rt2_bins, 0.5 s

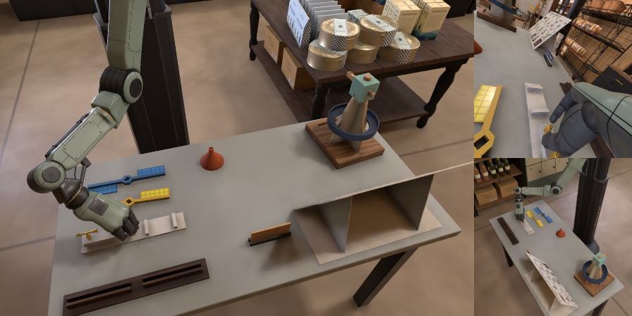R 497 -303 45, -2 12 -99, 79 62 5, 13, tips 19 34 149, 20 79 150, 8 53 90, -13 48 80. Camera 1079 -274 876, -58 35 -74, 51 86 0

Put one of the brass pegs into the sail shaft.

0 128 128 128 128 128 128 255 128 137 128 129 119 128 128 128 128 128 128 128
